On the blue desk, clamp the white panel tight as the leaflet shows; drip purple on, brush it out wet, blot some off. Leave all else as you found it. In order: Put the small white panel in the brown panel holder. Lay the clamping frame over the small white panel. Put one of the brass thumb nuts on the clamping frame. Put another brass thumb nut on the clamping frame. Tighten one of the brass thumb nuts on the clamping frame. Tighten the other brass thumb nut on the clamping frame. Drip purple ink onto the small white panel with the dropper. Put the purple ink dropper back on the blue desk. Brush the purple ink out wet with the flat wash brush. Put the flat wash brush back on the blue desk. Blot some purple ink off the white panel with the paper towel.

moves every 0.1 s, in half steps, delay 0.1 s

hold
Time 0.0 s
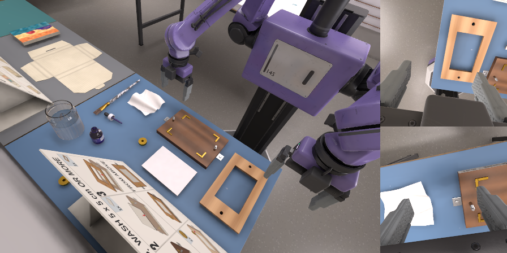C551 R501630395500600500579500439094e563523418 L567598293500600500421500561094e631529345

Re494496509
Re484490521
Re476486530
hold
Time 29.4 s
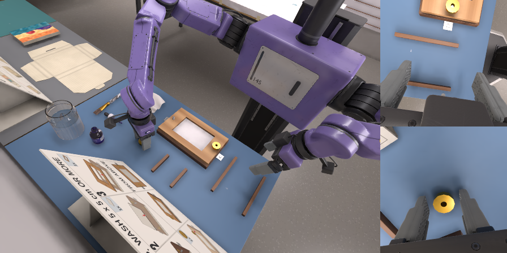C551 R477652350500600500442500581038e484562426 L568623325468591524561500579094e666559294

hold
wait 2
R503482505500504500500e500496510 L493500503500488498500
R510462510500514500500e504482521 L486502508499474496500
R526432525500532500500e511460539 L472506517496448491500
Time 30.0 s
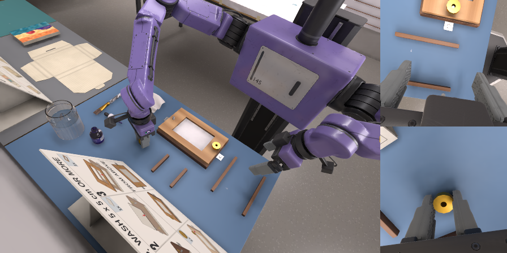C551 R477651351500600500443500582028e484562427 L567623325468592524558500581094e666558294

R545412543500552500500e520440555 L461510525492426486476
R569408566500572498500 L453512532493406482500
R586418584500582498500 L450514535496398479500
R596446594500582498500 L450516535498392479500
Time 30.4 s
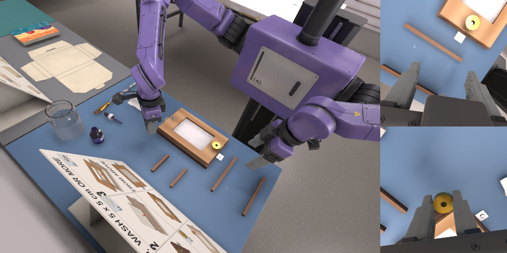C551 R485637358500600499471501596028e486554435 L561625329469595507519499598070e654544299

R596470594502576498500 L452516538502392480500e362408614
R579494576503556496500 L452518538506390481500e370438611
R556506556503536496500 L452518540510392482500e381464599
R531508528502518498500 L451520541512392482500e391484589
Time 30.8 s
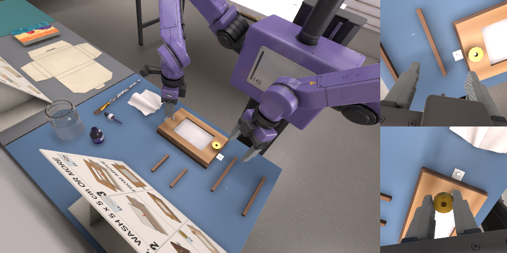C551 R499632373500600499511501599028e493545449 L552628335483598492456500590070e631527317

R514506513 L451522543515394485500
L455524542517396487500
L460526539518402491500
L470524531515422495500
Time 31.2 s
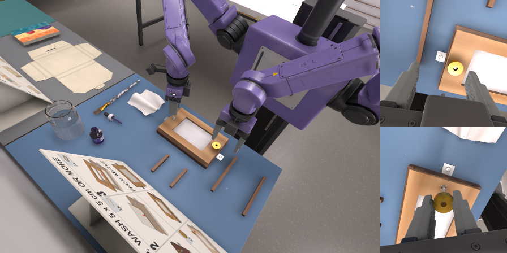C551 R502633375500600500516500599028e494544452 L544631342497600494412500547070e613525331

L480520521511444498500
L490512510506470499500
hold
hold
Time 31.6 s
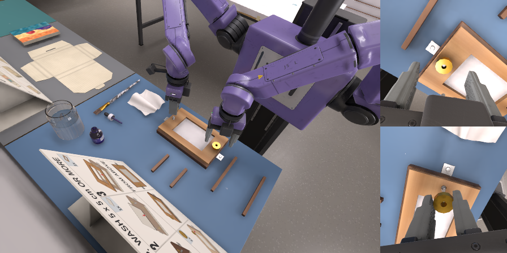C551 R502633375500600500516500599028e494544452 L541635346500600500401500517070e606527336

hold
R500504500 L500512500500500500474
R500512500 L500524502e485510493
R502526500 L498542502
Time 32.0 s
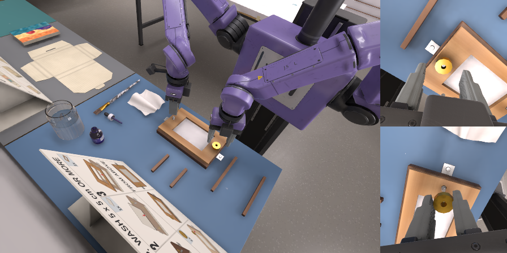C551 R502633375500600500516500599028e494544452 L541636346500600500401500516044e605527336

R502536500500500498500e486516489 L498548500
R502538500 L498546500
R500534500 L500534500
R500526500
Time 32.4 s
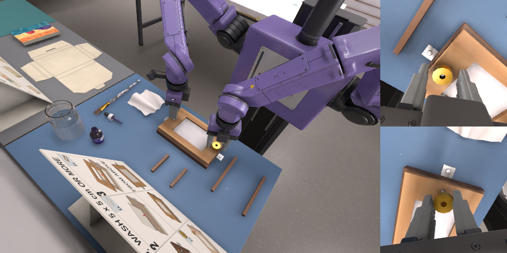C551 R502639375501600500516500599028e492546450 L540643346500600500401500516044e601530335

R500522500 L502508500500500502460
R500514498 L502502500500500500460
R500510500 L500500500500500500460
L498500500500500500490
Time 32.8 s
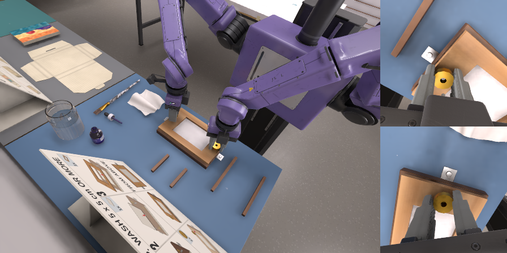C551 R502643375501600500516500599028e491547448 L541645346500600500401500516027e600531336

L498500500500500500490
L498500500500500500490
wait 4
R500500500500528500500 L498500500500528500500
R500500500500558500500 L498500500500558500500
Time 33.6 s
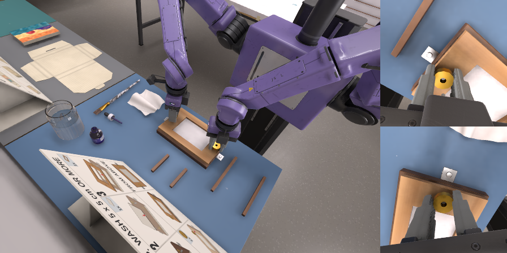C551 R502643375501600500516500599028e491547448 L541645346500600500401500517027e600531336

R500500500500596500500e524464482 L498500500500596500500
R500500500500620500500 L498500500500620500500e507528430
R500500500502636500500 L498500500502636500500
R500500500502640498500 L498500500502642500500
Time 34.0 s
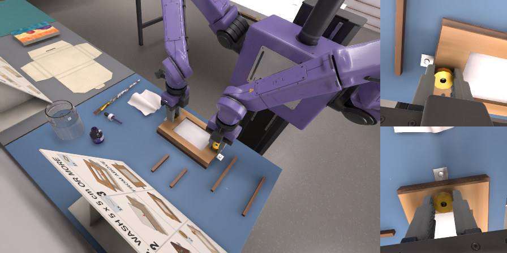C551 R502643375501600499566500575028e494542445 L541645346500600500425500566027e600533329

R500500500502642498500e553444455 L498498500502644500500e509546424
R500500500502640498500 L498498500500642500500
R500500500502640498500e558454452 L498498500500642500500e507556430
R500500500502640498500 L498498500500642500500
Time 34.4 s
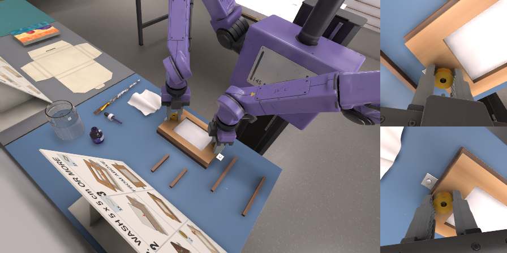C551 R502643375501600500600499502028e503533439 L541645346500600500498500600027e602540316

R500500500502642498500 L498498500500642500500
R500500500502642500500e563466449 L498498500500642500500e506560448
R500500500502642500500 L498498500500640500500
R500500500502640500500 L498498500500640500500e504562456
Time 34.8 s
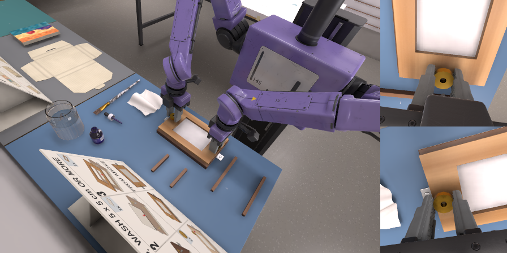C551 R502643375501600500569499427028e514526430 L541645346500600500573500568027e603550307

R500500500502640500500 L498498500500642500500
R500500500504640501500 L498498500500642500500e505562464
R500500500504642501500 L498498500500642500500
R500500500504642501500 L498498500500642500500e503560474
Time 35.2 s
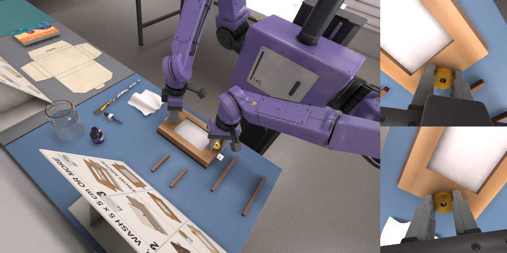C551 R502643375501600500493500400028e524522422 L541645346500600500600500492027e604560300

R500500500504642501500 L498498500500642500500
R500500500502640500500 L498498500500642500500e502560480
R500500500502640500500 L498498500500642500500
R500500500502640500500e550506461 L498498500500642500500e501556486
